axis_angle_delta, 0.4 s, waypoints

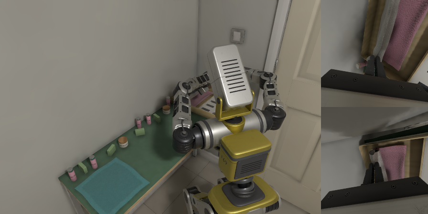R 691 -201 101, 58 36 -74, -63 -38 -68, 5. L 598 -48 105, 58 35 -73, -62 -39 -68, 4. Base. Camera -628 477 886, 81 -20 -56, -28 -96 -6

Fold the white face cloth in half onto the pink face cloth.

right position: -1.9 -1.0 -2.0; rotation: -0.56 0.83 0.00 3.1; gripper: 0.0
left position: -1.9 -1.0 -2.5; rotation: -0.56 0.82 0.15 3.3; gripper: 0.0
base: 0.0 0.0 0.0
